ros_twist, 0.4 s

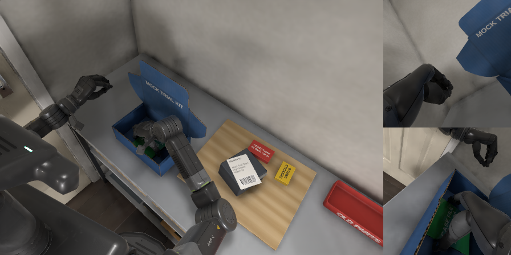R 452 86 22, 0 2 -100, 25 97 2, 96, tips 15 -18 120, 21 108 123, 4 112 122, -12 113 118, -28 110 99. L 556 309 134, 84 -22 -50, -48 13 -87, 0, tips 13 -43 122, 21 -51 125, 4 -51 126, -12 -51 122, -28 -53 109. Base. Camera 56 -260 856, 54 22 -81, 43 -90 4

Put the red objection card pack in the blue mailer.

right_twist: {linear: {x: -0.003, y: -0.008, z: 0.171}, angular: {x: -0.01, y: -0.01, z: 0.00}}
right_gripper: {position: 0.096}
right_thumb: {thumb_x: 0.000, thumb_y: 0.000, thumb_z: 0.000}
right_index: {index_x: 0.000, index_y: 0.000, index_z: 0.000}
right_middle: {middle_x: 0.000, middle_y: 0.000, middle_z: 0.000}
right_ring: {ring_x: 0.000, ring_y: 0.000, ring_z: 0.000}
right_little: {little_x: 0.000, little_y: 0.000, little_z: 0.000}
left_twist: {linear: {x: 0.000, y: 0.000, z: 0.000}, angular: {x: 0.00, y: 0.00, z: 0.00}}
left_gripper: {position: 0.000}
left_thumb: {thumb_x: 0.000, thumb_y: 0.000, thumb_z: 0.000}
left_index: {index_x: 0.000, index_y: 0.000, index_z: 0.000}
left_middle: {middle_x: 0.000, middle_y: 0.000, middle_z: 0.000}
left_ring: {ring_x: 0.000, ring_y: 0.000, ring_z: 0.000}
left_little: {little_x: 0.000, little_y: 0.000, little_z: 0.000}
cmd_vel: {linear: {x: 0.000, y: 0.000}, angular: {z: 0.000}}
